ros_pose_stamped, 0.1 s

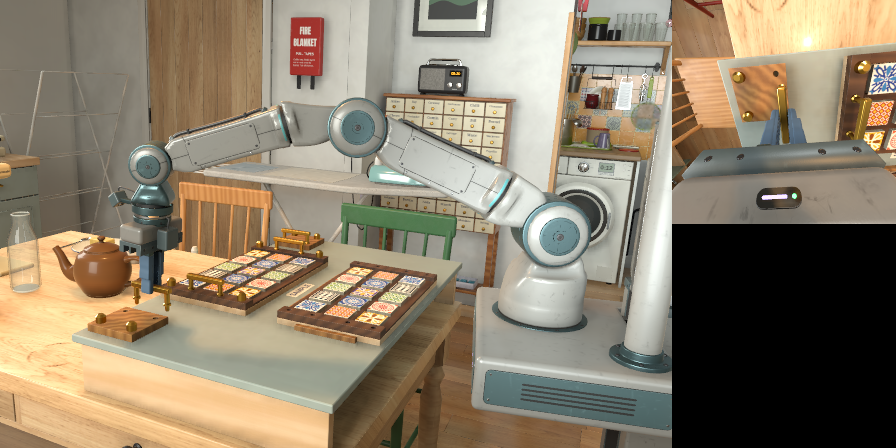R 747 154 182, 6 -2 -100, -20 -98 0, 11. Base. Camera 201 1093 556, 21 -95 -23, -97 -23 4
pose: {position: {x: 0.7469, y: 0.1537, z: 0.1821}, orientation: {x: 0.995, y: -0.099, z: 0.031, w: 0.005}}
gripper: {position: 0.0112}
base: {forward: 0.0000, left: 0.0000, turn_left: 0.000}

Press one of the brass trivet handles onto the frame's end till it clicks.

pose: {position: {x: 0.6956, y: 0.1437, z: 0.1919}, orientation: {x: 0.995, y: -0.099, z: 0.030, w: 0.005}}
gripper: {position: 0.0001}
base: {forward: -0.0001, left: 0.0000, turn_left: 0.000}
